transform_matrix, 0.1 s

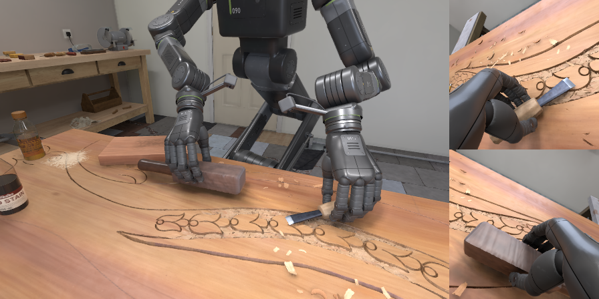R 546 237 68, -1 34 -94, 91 40 13, 38, tips 16 20 124, 21 73 125, 4 72 125, -12 71 122, -28 70 109. L 451 483 48, 2 -2 -100, -73 -68 0, 24, tips 17 -27 124, 21 -67 125, 4 -66 125, -12 -64 121, -28 -63 109. Camera 846 568 339, -67 -60 -44, -66 75 0
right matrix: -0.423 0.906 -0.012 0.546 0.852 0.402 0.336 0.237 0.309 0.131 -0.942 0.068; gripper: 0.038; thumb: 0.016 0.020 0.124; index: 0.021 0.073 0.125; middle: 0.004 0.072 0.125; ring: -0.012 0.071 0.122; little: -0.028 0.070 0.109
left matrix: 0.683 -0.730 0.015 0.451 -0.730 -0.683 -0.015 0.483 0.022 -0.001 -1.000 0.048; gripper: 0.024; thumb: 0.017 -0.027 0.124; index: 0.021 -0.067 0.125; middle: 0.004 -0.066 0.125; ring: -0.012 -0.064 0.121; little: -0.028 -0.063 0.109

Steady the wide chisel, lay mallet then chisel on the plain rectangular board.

right matrix: -0.469 0.883 -0.035 0.561 0.826 0.452 0.337 0.215 0.313 0.129 -0.941 0.101; gripper: 0.023; thumb: 0.018 0.060 0.109; index: 0.020 0.050 0.119; middle: 0.005 0.060 0.121; ring: -0.012 0.066 0.121; little: -0.027 0.069 0.109
left matrix: 0.683 -0.730 0.016 0.450 -0.730 -0.684 -0.015 0.483 0.022 -0.001 -1.000 0.048; gripper: 0.010; thumb: 0.017 -0.055 0.114; index: 0.020 -0.052 0.121; middle: 0.005 -0.058 0.122; ring: -0.012 -0.059 0.120; little: -0.028 -0.064 0.109
